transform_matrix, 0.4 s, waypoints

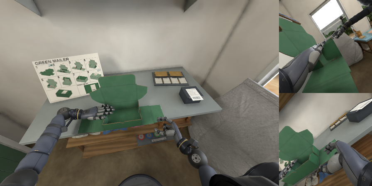R 383 -160 900, 50 84 -22, 86 -51 0, 50, tips 15 17 125, 23 83 125, 6 80 126, -10 40 66, -21 39 60. L 497 157 845, -7 -60 -79, -5 80 -60, 27, tips 47 -106 74, 26 -144 97, 4 -153 102, -18 -145 98, -40 -124 84. Base. Camera 125 -15 1427, 70 -11 -70, -16 -99 0
right matrix: 0.107 0.860 0.499 0.383 0.189 -0.510 0.839 -0.160 0.976 0.004 -0.217 0.900; gripper: 0.050; thumb: 0.015 0.017 0.125; index: 0.023 0.083 0.125; middle: 0.006 0.080 0.126; ring: -0.010 0.040 0.066; little: -0.021 0.039 0.060
left matrix: -0.996 -0.054 -0.068 0.497 -0.002 0.796 -0.605 0.157 0.087 -0.602 -0.794 0.845; gripper: 0.027; thumb: 0.047 -0.106 0.074; index: 0.026 -0.144 0.097; middle: 0.004 -0.153 0.102; ring: -0.018 -0.145 0.098; little: -0.040 -0.124 0.084
base: 0.000 0.000 0.000

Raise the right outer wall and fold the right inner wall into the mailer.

right matrix: 0.094 0.743 0.663 0.374 0.108 -0.669 0.735 -0.154 0.990 0.003 -0.143 0.843; gripper: 0.042; thumb: 0.015 0.016 0.125; index: 0.023 0.076 0.126; middle: 0.006 0.073 0.126; little: -0.021 0.039 0.059
left matrix: -0.989 -0.086 -0.120 0.493 -0.001 0.816 -0.578 0.157 0.148 -0.571 -0.807 0.822; gripper: 0.034; thumb: 0.058 -0.099 0.078; index: 0.027 -0.143 0.097; ring: -0.018 -0.145 0.097; little: -0.042 -0.113 0.094
